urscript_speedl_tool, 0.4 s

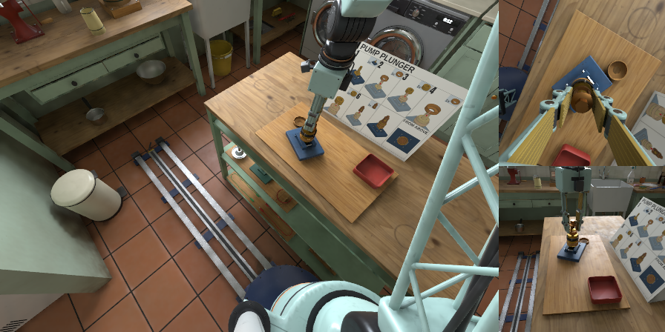R 230 601 536, 0 100 0, 48 0 87, 40. Camera 1578, 0 87 50, 100 0 0

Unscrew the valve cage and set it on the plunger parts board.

speedl(in_tool([0.000, 0.000, -0.001, 0.00, 0.00, -1.37]), a=5)
rq_move(214)
